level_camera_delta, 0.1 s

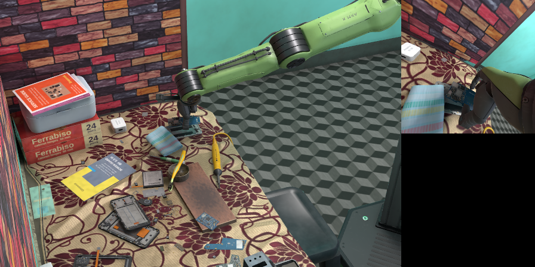R -59 1056 1460, 1 100 0, -5 0 100, 27, tips 17 18 107, 17 76 108, 6 44 64, -10 42 57. Camera 1099, -1 60 80, 100 1 0

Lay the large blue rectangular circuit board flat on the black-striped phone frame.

R501506500500501501485t500504499i500496499m500500500r500499500
